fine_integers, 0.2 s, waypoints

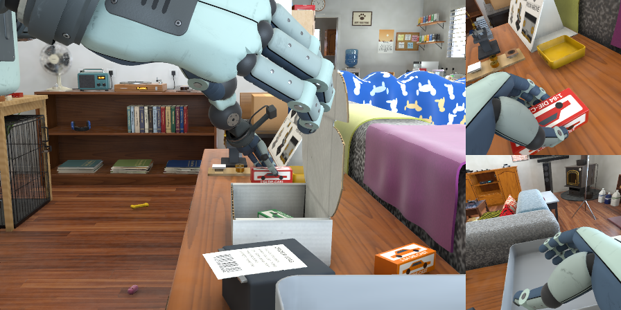R 543 -504 1004, 42 72 -56, 87 -50 1, 60, tips 12 3 104, 17 76 106, 3 75 105, -11 76 102. L 630 262 777, 57 -5 -82, -2 -100 5, 37, tips 13 -14 105, 18 -63 105, 3 -64 105, -11 -64 102. Base. Camera 522 -810 1018, 1 98 -19, 100 -1 0
54335,-50376,100370,-20981,-12238,-11224,5993,1234,295,10445,1746,7564,10577,303,7532,10533,-1080,7557,10204,62968,26198,77722,29428,21,9298,3656,1313,-1423,10453,1756,-6325,10542,280,-6352,10521,-1052,-6366,10179,0,0,0

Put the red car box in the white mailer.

54357,-50410,100336,-20992,-12236,-11218,6021,1244,318,10443,1742,7519,10575,308,7533,10535,-1076,7575,10203,62514,22855,79731,29066,-2276,9251,2186,1335,-3441,10037,1738,-5143,10323,305,-5688,10380,-1035,-6140,10135,7,12,-1
